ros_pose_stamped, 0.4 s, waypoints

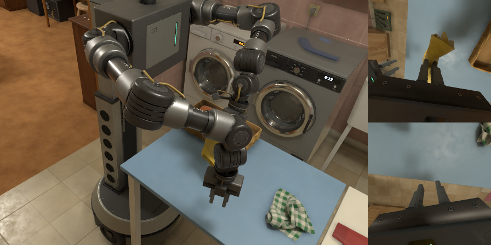R 588 -303 123, 0 0 -100, 96 26 0, 30. L 493 -109 198, -4 -34 -94, 10 93 -34, 9. Base. Camera 769 -894 903, -39 68 -62, 83 55 9
right_pose: {position: {x: 0.5879, y: -0.3028, z: 0.1227}, orientation: {x: -0.607, y: -0.795, z: -0.002, w: 0.001}}
right_gripper: {position: 0.0300}
left_pose: {position: {x: 0.4934, y: -0.1089, z: 0.1983}, orientation: {x: -0.053, y: -0.984, z: 0.172, w: 0.011}}
left_gripper: {position: 0.0087}
base: {forward: 0.0000, left: 0.0000, turn_left: 0.000}

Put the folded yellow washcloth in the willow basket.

left_pose: {position: {x: 0.4294, y: -0.0175, z: 0.1477}, orientation: {x: -0.049, y: -0.987, z: 0.154, w: 0.007}}
left_gripper: {position: 0.0050}
